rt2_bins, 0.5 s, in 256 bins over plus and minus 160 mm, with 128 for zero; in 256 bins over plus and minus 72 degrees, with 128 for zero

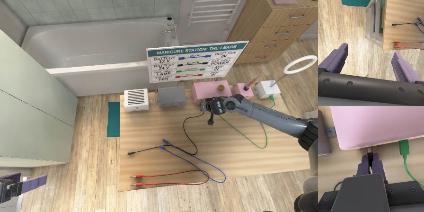R 474 -405 890, 40 -9 -91, -23 -97 0, 11. L 328 376 1215, 16 -27 -95, -37 -91 20, 94. Base. Head -19 66. Camera 216 -20 1726, 38 -13 -91, -33 -94 0

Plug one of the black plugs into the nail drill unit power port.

0 143 124 132 128 128 128 255 128 128 128 128 128 128 0 128 128 128 128 128
